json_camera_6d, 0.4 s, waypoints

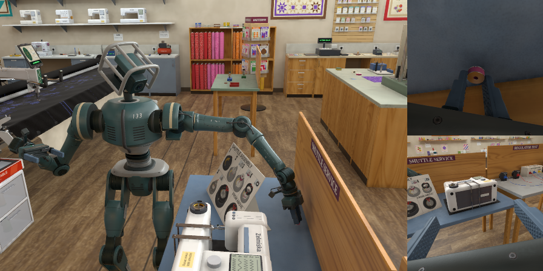R -641 90 1388, 87 22 -44, -48 13 -87, 110. L 415 372 1477, 29 95 12, 60 -28 75, 23. Base. Camera 894, -2 -94 -34
{"right": {"position": [-0.641, 0.090, 1.388], "rotation": [0.134, -0.967, -0.217, -0.477, 0.129, -0.869], "gripper": 0.110}, "left": {"position": [0.415, 0.372, 1.477], "rotation": [-0.751, 0.143, 0.645, 0.596, -0.275, 0.755], "gripper": 0.023}, "base": [0.000, 0.000, 0.000]}

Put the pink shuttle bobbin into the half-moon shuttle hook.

{"right": {"position": [-0.641, 0.090, 1.388], "rotation": [0.134, -0.967, -0.217, -0.477, 0.129, -0.869], "gripper": 0.110}, "left": {"position": [0.402, 0.240, 1.430], "rotation": [-0.682, 0.120, 0.722, 0.663, -0.314, 0.679], "gripper": 0.000}, "base": [0.000, 0.000, 0.000]}
